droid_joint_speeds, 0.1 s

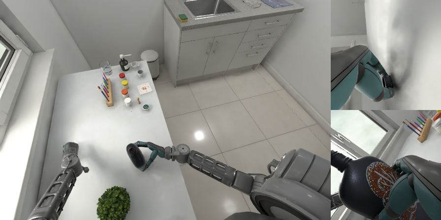R joints -21 14 -16 102 119 -29 -26, 402 -40 142, 13 99 -1, 99 -13 1, 96, tips 14 -12 122, 20 113 119, 3 112 122, -13 112 119. L joints 57 16 -101 38 -14 -27 50, 743 243 15, 53 59 -61, -74 67 0, 12, tips 15 -28 124, 15 -67 125, 6 -44 68, -10 -40 60. Torso joints 426. Base. Camera 210 -46 815, 38 -35 -85, -67 -74 0

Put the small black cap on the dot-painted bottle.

[-0.02, 0.01, 0.01, 0.02, 0.01, -0.01, 0.00, 0.01, 0.000, 0.000, 0.000, 0.000, 0.000, 0.000, 0.000, 0.000, 0.000, 0.000, 0.000, 0.000, 0.17, 0.28, 0.02, 0.50, 1.06, 0.01, -0.48, 1.00, 0.000, 0.000, 0.000, 0.000, 0.000, 0.000, 0.001, 0.000, -0.019, 0.000, -0.010, -0.017, 0.000, 0.000, 0.000, 0.00]
